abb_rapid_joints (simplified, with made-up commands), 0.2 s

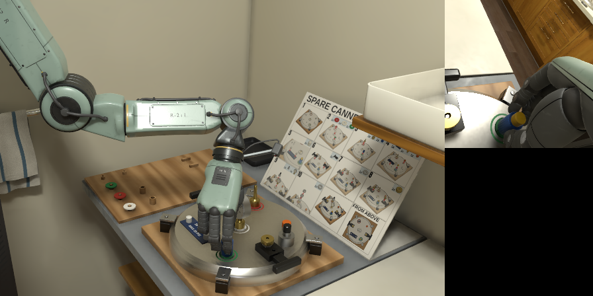R joints 74 20 70 -35 -104 109, 99 -497 93, 0 0 -100, -99 13 0, 19, tips 19 35 149, 31 76 150, 8 70 150, -13 48 80. Torso joints 816. Base. Camera -764 -607 696, 90 13 -41, 15 -99 3
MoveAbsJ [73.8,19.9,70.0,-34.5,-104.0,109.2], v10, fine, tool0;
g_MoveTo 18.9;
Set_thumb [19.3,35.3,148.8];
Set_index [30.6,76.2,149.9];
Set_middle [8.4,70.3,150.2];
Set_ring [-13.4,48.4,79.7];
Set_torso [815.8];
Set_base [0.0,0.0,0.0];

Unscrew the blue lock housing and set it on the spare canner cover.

MoveAbsJ [73.4,14.4,78.1,-36.6,-96.9,95.4], v200, fine, tool0;
g_MoveTo 0.3;
Set_thumb [21.3,57.3,141.8];
Set_index [29.7,66.2,146.9];
Set_middle [7.4,62.3,145.2];
Set_ring [-13.4,48.4,75.7];
